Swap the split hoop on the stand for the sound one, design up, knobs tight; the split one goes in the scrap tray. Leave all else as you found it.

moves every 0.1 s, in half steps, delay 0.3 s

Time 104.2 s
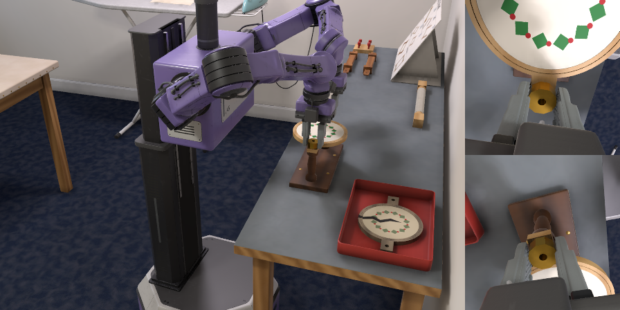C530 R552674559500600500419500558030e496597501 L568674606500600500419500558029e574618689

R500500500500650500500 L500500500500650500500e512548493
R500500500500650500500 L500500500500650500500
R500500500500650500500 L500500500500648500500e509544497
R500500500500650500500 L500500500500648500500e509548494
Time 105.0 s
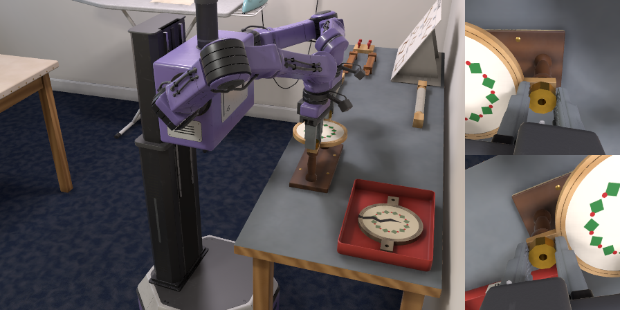C530 R552675560500600500567500575030e495594504 L568674606500600500566500575029e577633688

R500500500500650500500 L500500500500650500500
R500500500500650500500e493482517 L500500500500650500500e503550485
R500500500500642500500 L500500500500642500500
R500500500500602500500 L500498500500602500500
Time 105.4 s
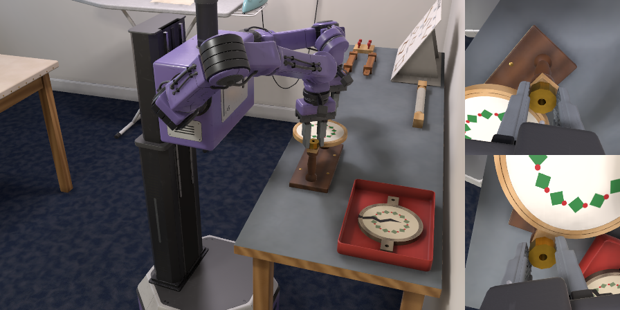C530 R552675560500600500600500501030e494592505 L568675606500600500600500501029e578640687

R498500499500558500500 L500498500500558500500
hold
R498500499500510500500 L498500499
hold
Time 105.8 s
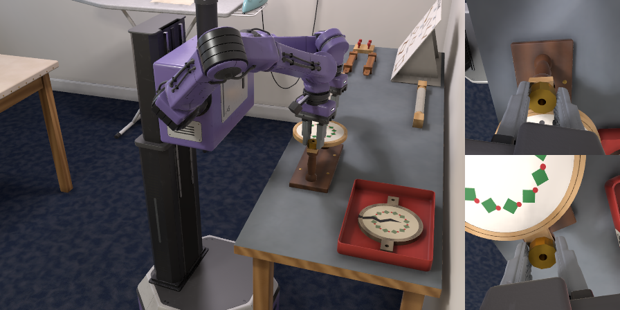C530 R552675560500600500577500436031e493590507 L568675606500600500577500436031e578646685

hold
hold
R498500499499504502529 L498500499500504500529
hold
